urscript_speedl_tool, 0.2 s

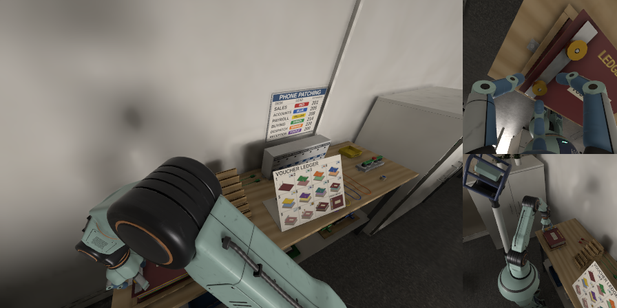R -322 648 194, 0 100 -1, 86 0 52, 59, tips 0 -37 146, 33 20 146, -33 17 147. Base. Camera 738, 0 57 82, 100 0 0

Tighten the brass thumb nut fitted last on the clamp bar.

speedl(in_tool([0.000, 0.000, -0.005, 0.00, 0.00, 0.00]), a=5)
rq_move(147)
set_thumb([0.000, 0.000, 0.000])
set_index([0.000, 0.000, 0.000])
set_middle([0.005, 0.005, -0.005])
set_base([0.000, 0.000, 0.00])
